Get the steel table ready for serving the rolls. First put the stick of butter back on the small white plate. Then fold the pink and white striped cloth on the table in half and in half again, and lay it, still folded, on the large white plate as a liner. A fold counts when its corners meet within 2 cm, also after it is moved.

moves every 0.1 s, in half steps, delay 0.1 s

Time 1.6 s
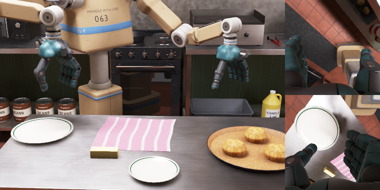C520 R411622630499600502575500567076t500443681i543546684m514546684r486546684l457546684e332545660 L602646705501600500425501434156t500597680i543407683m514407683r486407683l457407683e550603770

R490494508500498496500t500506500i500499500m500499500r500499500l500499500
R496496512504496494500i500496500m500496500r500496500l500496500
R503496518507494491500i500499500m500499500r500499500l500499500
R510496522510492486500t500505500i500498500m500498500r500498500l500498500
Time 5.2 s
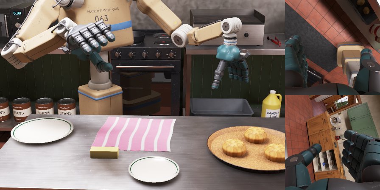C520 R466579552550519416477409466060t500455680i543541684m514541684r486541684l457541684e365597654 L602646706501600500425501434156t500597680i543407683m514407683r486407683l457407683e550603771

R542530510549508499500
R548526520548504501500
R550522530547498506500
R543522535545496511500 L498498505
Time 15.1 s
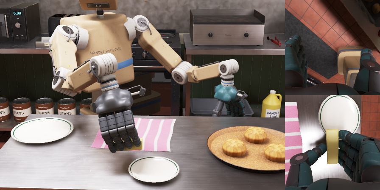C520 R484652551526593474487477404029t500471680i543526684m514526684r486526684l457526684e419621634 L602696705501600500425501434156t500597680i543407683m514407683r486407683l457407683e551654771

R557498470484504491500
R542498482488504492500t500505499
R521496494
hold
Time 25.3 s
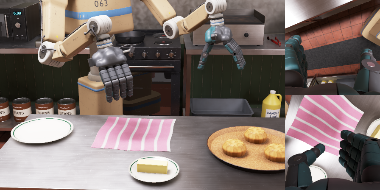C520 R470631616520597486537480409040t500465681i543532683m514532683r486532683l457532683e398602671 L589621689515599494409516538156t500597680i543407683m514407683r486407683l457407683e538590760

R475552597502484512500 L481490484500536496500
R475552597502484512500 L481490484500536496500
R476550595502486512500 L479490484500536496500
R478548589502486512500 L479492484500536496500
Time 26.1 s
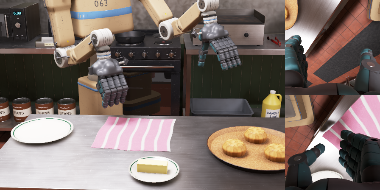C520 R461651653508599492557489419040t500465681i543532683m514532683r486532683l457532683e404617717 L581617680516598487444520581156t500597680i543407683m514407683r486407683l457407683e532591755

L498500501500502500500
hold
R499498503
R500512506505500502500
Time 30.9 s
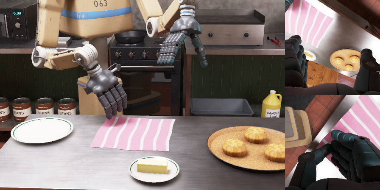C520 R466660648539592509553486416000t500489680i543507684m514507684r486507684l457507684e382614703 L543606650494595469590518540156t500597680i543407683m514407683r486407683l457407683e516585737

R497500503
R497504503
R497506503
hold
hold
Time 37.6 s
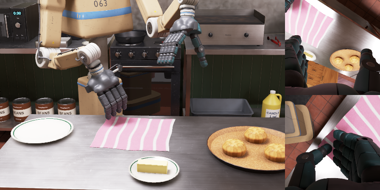C520 R465661649531595507555488417008t500483681i543516684m514516684r486516684l457516684e387615706 L543606650494595469590518540156t500597680i543407683m514407683r486407683l457407683e516585737

R493498515496500517500t500487500i500511500l500511500
R495498515496500517500
R495500515496498519500t500496500
R495504515494498519500
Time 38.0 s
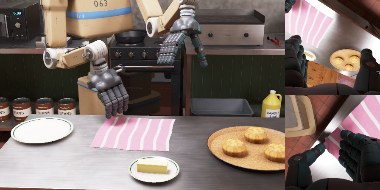C520 R463661652519598504557492418040t500466680i543532683m514532683r486532683l457532683e395617710 L543606650494595469590518540156t500597680i543407683m514407683r486407683l457407683e515585737

R497508514494500517500
R496514512494500513500
R495520510493500511500
R497524508495500508500
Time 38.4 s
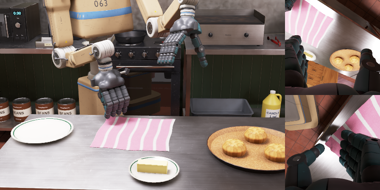C520 R462663654507600500558496419043t500464680i543533684m514533684r486533684l457533684e403617716 L543606650494595469590518540156t500597680i543407683m514407683r486407683l457407683e515585737

R500522506
R500516504498500501500
R500512504
hold
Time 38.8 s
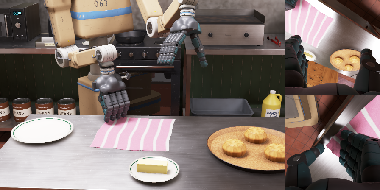C520 R461667654503600498558496419043t500464680i543533684m514533684r486533684l457533684e405617720 L543606650494595469590518540156t500597680i543407683m514407683r486407683l457407683e515585737

hold
hold
R501498504t500494501i500505500m500505500r500505500l500505500
R503492501t500493501
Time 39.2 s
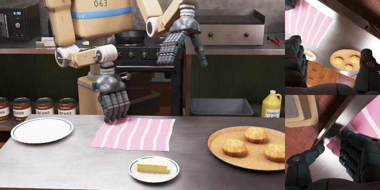C520 R461667654503600498558497419043t500464680i543533684m514533684r486533684l457533684e405617720 L543606650494595469590518540156t500597680i543407683m514407683r486407683l457407683e515585737

R503488501500500500500t500493500
R504488499t500497500
R506494498501500502500i500501500m500501500r500501500l500501500
R506500498503500501500
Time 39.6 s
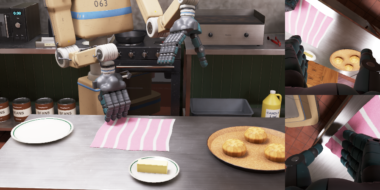C520 R462666653502600498558497419053t500458681i543538684m514538684r486538684l457538684e406617718 L543606650494595469590518540156t500597680i543407683m514407683r486407683l457407683e515585737

R504506499
R501510502
R500510504
R500508504
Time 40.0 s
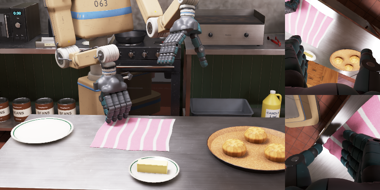C520 R463667652502600499558499418054t500458681i543538684m514538684r486538684l457538684e406616716 L543606650494595469590518540156t500597680i543407683m514407683r486407683l457407683e515585737

R500506504
hold
hold
R503506501t500503500i500497500m500497500r500497500l500497500
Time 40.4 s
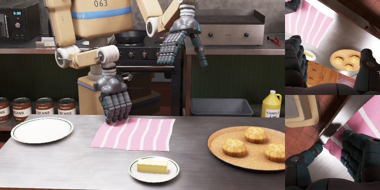C520 R463667652501600500558499418053t500459680i543538684m514538684r486538684l457538684e406616716 L543606650494595469590518540156t500597680i543407683m514407683r486407683l457407683e515585737

R504506499t500505500i500495500m500495500r500495500l500495500
R506506498t500505500i500495500m500495500r500495500l500495500
R505504496i500495500m500495500r500495500l500495500
R505504496t500505500i500495500m500495500r500495500l500495500
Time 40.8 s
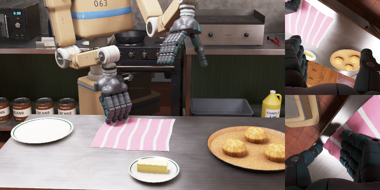C520 R463668652501600500558500418049t500459680i543534684m514534684r486534684l457534684e407616714 L543606650494595469590518540156t500597680i543407683m514407683r486407683l457407683e516585737

R505504496t500505500i500495500m500495500r500495500l500495500
R504504499i500495500m500495500r500495500l500495500
R504506499t500505500i500495500m500495500r500495500l500495500
R504506499t500505500i500495500m500495500r500495500l500495500
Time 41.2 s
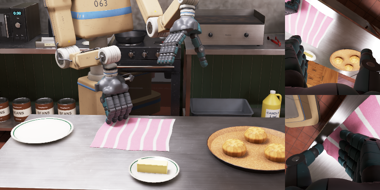C520 R464668650501600500558500418042t500461680i543529684m514529684r486529684l457529684e407616713 L543606650494595469590518540156t500597680i543407683m514407683r486407683l457407683e516585737

R506504498i500495500m500495500r500495500l500495500
R505504496t500505500i500495500m500495500r500495500l500495500
R505504496t500505500i500495500m500495500r500495500l500495500
R503504497t500505500i500495500m500495500r500495500l500495500
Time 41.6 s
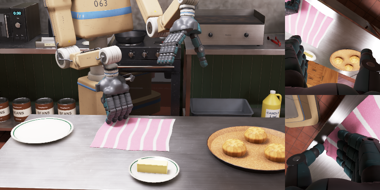C520 R465668649501600500558500418034t500463680i543523683m514523683r486523683l457523683e408616711 L543606650494595469590518540156t500597680i543407683m514407683r486407683l457407683e516585737

R504504499t500505500i500495500m500495500r500495500l500495500
R504506499t500505500i500495500m500495500r500495500l500495500
R503506497t500505500i500495500m500495500r500495500l500495500
R505504496i500495500m500495500r500495500l500495500
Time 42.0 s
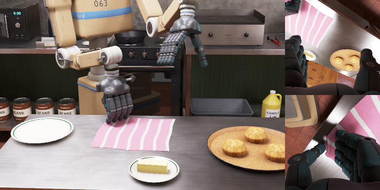C520 R466668648501600500558500418025t500466680i543517683m514517683r486517683l457517683e408616710 L543605650494595469590518540156t500597680i543407683m514407683r486407683l457407683e515585737

R505504496t500505500i500495500m500495500r500495500l500495500
R504504499t500505500i500495500m500495500r500495500l500495500
R502504499i500495500m500495500r500495500l500495500
Rt500505500i500495500m500495500r500495500l500495500
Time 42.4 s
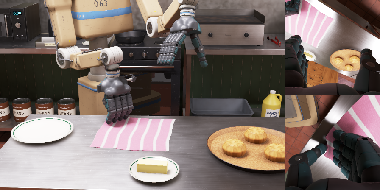C520 R467668647501600500558500418017t500469680i543512683m514512683r486512683l457512683e409615709 L543606650494595469590518540156t500597680i543407683m514407683r486407683l457407683e515585737

Ri500495500m500495500r500495500l500495500
Rt500504500i500495500m500495500r500495500l500495500
Rt500504500i500496500m500496500r500496500l500496500
Rt500504500
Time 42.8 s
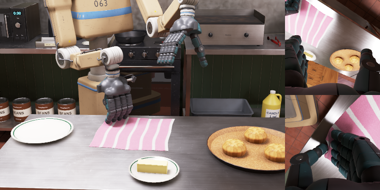C520 R467668647501600500558499418008t500472680i543506684m514506684r486506684l457506684e409615709 L543606650494595469590518540156t500597680i543407683m514407683r486407683l457407683e515585737

R501502504t500504500
R503490501500498496500t500504500
R502478499503498490500t500504500
R499472498504500481500t500504500
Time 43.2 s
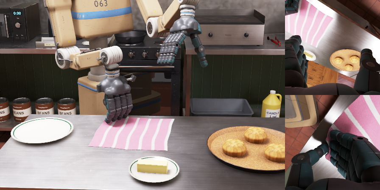C520 R467666646503600500558498419002t500476680i543504683m514504683r486504683l457504683e408616708 L543606650494595469590518540156t500597680i543407683m514407683r486407683l457407683e515585737

R497476499506502472500t500504500
R497480499507502467500t500504500
R497484499506502466500t500504500
R499486498505502468500t500504500
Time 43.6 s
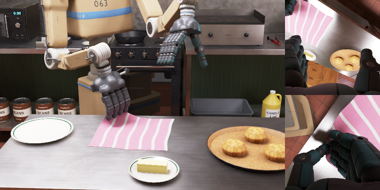C520 R467661645524597504556490418000t500480680i543504684m514504684r486504684l457504684e396615703 L543605650494595469590518540156t500597680i543407683m514407683r486407683l457407683e515585737

R499488498506504472500t500504500
R500492500504502483500t500504500
Rt500505500
R501498504499500498500t500501500
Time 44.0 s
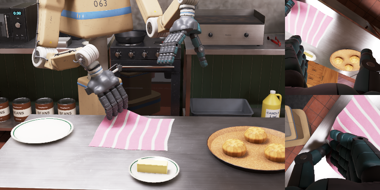C520 R467659644539592507552484416000t500482681i543504684m514504684r486504684l457504684e383614700 L543606650494595469590518540156t500597680i543407683m514407683r486407683l457407683e516585738

Rt500509496i500496498m500496498r500496498l500496498
Rt500517492i500492496m500492496r500492496l500492496
Rt500523489i500489495m500489495r500489495l500489495
L497502503
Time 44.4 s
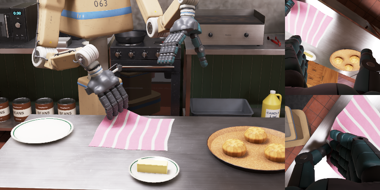C520 R468659644540592507552484416000t500483680i543504683m514504683r486504683l457504683e383614700 L543606650494595469590518540156t500597680i543407683m514407683r486407683l457407683e516585737

L498506505
Re520508473 L500510504e521492492
Re519514471 L500514504e522498490
Re517518470 L500518504e522502490
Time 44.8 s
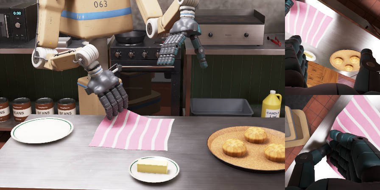C520 R468659644539592507552484416000t500483680i543503683m514503683r486503683l457503683e383614700 L543608650494595469590518540156t500597680i543407683m514407683r486407683l457407683e515586738

Re518518468 L497520503e520504490
Re518520468 L497526503e520508490
R500496504e517522466 L498528505e520512490
Re516526464 L498532505e520516490
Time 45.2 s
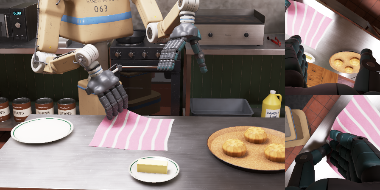C520 R468659644540592507552484416000t500483680i543503683m514503683r486503683l457503683e382619698 L543613650494595469590518540156t500597680i543407683m514407683r486407683l457407683e516592737

Re517528461 L498534505e520518490
R500498504e517528459 L498538505e520520490
Re517528459 L499538503e520522490
Re517528459 L499540503e520522490
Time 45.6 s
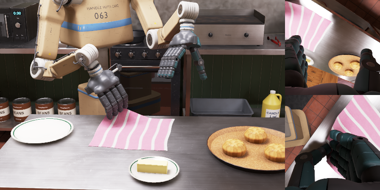C520 R468659644539592507552484416000t500483680i543503683m514503683r486503683l457503683e381626694 L543621650494595469590518540156t500597680i543407683m514407683r486407683l457407683e516600737

Re519528459 L498540505e519524493
Re518526457 L498542505e519526493
R500500504e518528457 L498544505e519526493
Re518526457 L498544505e518526491
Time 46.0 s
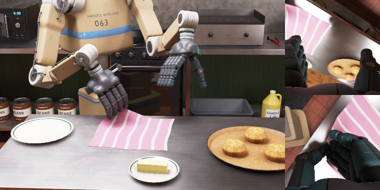C520 R468659644540592507552484416000t500483680i543503683m514503683r486503683l457503683e381633688 L543631650494595469590518540156t500597680i543407683m514407683r486407683l457407683e516609737

Re518526457 L499542503e518524491
Re518524457 L499540503e518524491
Re519524459 L498538505e518524491
R499500503e519522459 L498536505e518524491
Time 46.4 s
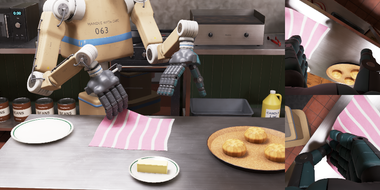C520 R468659644540592507552484416000t500483680i543503683m514503683r486503683l457503683e380639681 L543641650494595469590518540156t500597680i543407683m514407683r486407683l457407683e516618737

Re519522459 L500534504e520522490
Re519520461 L500532504e520520490
Re521516466 L497528503e518514491
R500498504e522514473 L497524503e518510491
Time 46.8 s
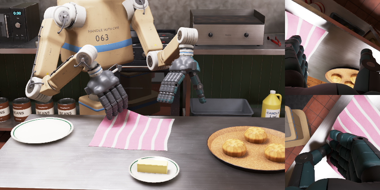C520 R468659644540592507552484416000t500483680i543503683m514503683r486503683l457503683e380644674 L543648650494595469590518540156t500597680i543407683m514407683r486407683l457407683e516627737

R498500505e521512477 L498520505e518506491
Re521510481 L498518505e519502493
L500514504e517498494
L499510503e517494494
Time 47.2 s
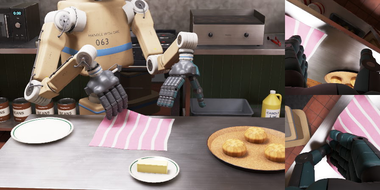C520 R468659644539592507552484416000t500483680i543503683m514503683r486503683l457503683e379646670 L543653650494595469590518540156t500597680i543407683m514407683r486407683l457407683e516632737

hold
hold
hold
L495510504510502498500
